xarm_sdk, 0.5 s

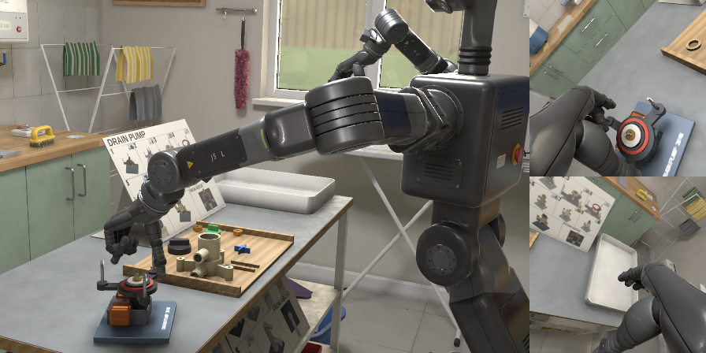R 392 -190 370, 0 0 -100, 100 0 0, 96, tips 15 -12 123, 21 106 124, 4 106 125, -13 107 122, -28 104 102. L 355 596 121, 0 0 -100, -100 -10 0, 69, tips 16 11 123, 15 -102 125, 6 -44 74, -9 -40 66, -21 -39 60. Base. Camera -451 1282 539, 59 -77 -23, -79 -61 4
right.set_servo_cartesian([391.7, -189.8, 369.9, -179.9, 0.1, 90.0])
right.set_gripper_position(850)
right.move_thumb(14.9, -12.0, 123.1)
right.move_index(21.1, 105.6, 124.2)
right.move_middle(3.9, 106.3, 125.3)
right.move_ring(-12.5, 106.7, 121.6)
right.move_little(-28.1, 104.4, 102.2)
left.set_servo_cartesian([354.6, 595.6, 120.6, 179.8, 0.3, -84.5])
left.set_gripper_position(608)
left.move_thumb(15.8, 11.0, 123.0)
left.move_index(15.2, -101.7, 125.0)
left.move_middle(6.1, -43.7, 74.2)
left.move_ring(-9.5, -40.2, 65.7)
left.move_little(-21.3, -39.2, 59.5)
base.move(0.0, 0.0, 0.0)

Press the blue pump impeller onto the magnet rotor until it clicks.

left.set_servo_cartesian([357.9, 580.3, 123.7, 179.8, 0.2, -85.0])
left.set_gripper_position(418)
left.move_thumb(15.3, -6.0, 124.2)
left.move_index(15.2, -89.8, 125.0)
left.move_middle(6.1, -43.7, 74.3)
left.move_ring(-9.5, -40.2, 65.2)
left.move_little(-21.2, -39.2, 59.6)
base.move(0.0, -0.1, 0.0)
